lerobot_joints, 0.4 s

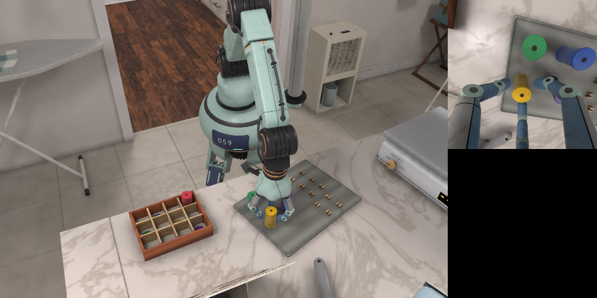R joints -26 31 94 -5 49 -99, 462 229 59, -1 -1 -100, -61 79 0, 45, tips 0 -31 146, 26 15 146, -27 15 147. Torso joints 273. Base. Camera 1156 312 882, -72 -22 -65, -28 96 -2
{"j1.pos": -25.8, "j2.pos": 30.5, "j3.pos": 93.9, "j4.pos": -4.8, "j5.pos": 49.3, "j6.pos": -98.6, "grip.pos": 32, "thumb_x.pos": 0.0, "thumb_y.pos": -30.5, "thumb_z.pos": 146.2, "index_x.pos": 26.1, "index_y.pos": 15.2, "index_z.pos": 146.3, "middle_x.pos": -26.8, "middle_y.pos": 15.4, "middle_z.pos": 146.7, "t1.pos": 273.3, "forward.pos": 0.0, "left.pos": 0.0, "turn_left.pos": 0.0}

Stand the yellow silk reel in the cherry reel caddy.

{"j1.pos": -25.8, "j2.pos": 30.5, "j3.pos": 93.9, "j4.pos": -4.8, "j5.pos": 49.3, "j6.pos": -98.6, "grip.pos": 24, "thumb_x.pos": 0.0, "thumb_y.pos": -24.7, "thumb_z.pos": 146.2, "index_x.pos": 20.6, "index_y.pos": 12.4, "index_z.pos": 146.3, "middle_x.pos": -20.9, "middle_y.pos": 11.6, "middle_z.pos": 146.7, "t1.pos": 273.3, "forward.pos": -0.2, "left.pos": 0.0, "turn_left.pos": 0.0}
